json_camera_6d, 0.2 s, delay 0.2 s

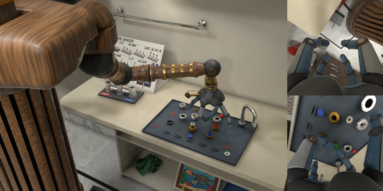R 329 113 1596, 8 84 54, 71 -43 56, 15, tips 0 -17 162, 131 0 169, 0 17 162, -122 0 174. L -482 -106 1683, 6 84 54, 77 30 -56, 60, tips 0 40 179, 39 0 179, 0 -40 179, -40 0 179. Base. Camera 1067, -6 -84 -54
{"right": {"position": [0.329, 0.113, 1.596], "rotation": [-0.697, -0.345, 0.629, 0.713, -0.427, 0.556], "gripper": 0.015, "thumb": [0.000, -0.017, 0.162], "index": [0.131, 0.000, 0.169], "middle": [0.000, 0.017, 0.162], "ring": [-0.122, 0.000, 0.174]}, "left": {"position": [-0.482, -0.106, 1.683], "rotation": [0.631, -0.456, 0.628, 0.773, 0.304, -0.557], "gripper": 0.060, "thumb": [0.000, 0.040, 0.179], "index": [0.039, 0.000, 0.179], "middle": [0.000, -0.040, 0.179], "ring": [-0.040, 0.000, 0.179]}, "base": [0.000, 0.000, 0.000]}

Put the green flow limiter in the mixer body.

{"right": {"position": [0.251, 0.075, 1.648], "rotation": [-0.711, -0.344, 0.614, 0.701, -0.423, 0.574], "gripper": 0.000, "thumb": [0.000, -0.015, 0.161], "index": [0.123, 0.000, 0.173], "middle": [0.000, 0.012, 0.159], "ring": [-0.121, 0.001, 0.174]}, "left": {"position": [-0.482, -0.106, 1.683], "rotation": [0.631, -0.456, 0.627, 0.773, 0.303, -0.557], "gripper": 0.060, "thumb": [0.000, 0.040, 0.179], "index": [0.040, 0.000, 0.179], "middle": [0.000, -0.040, 0.179], "ring": [-0.040, 0.000, 0.179]}, "base": [0.000, 0.000, 0.000]}
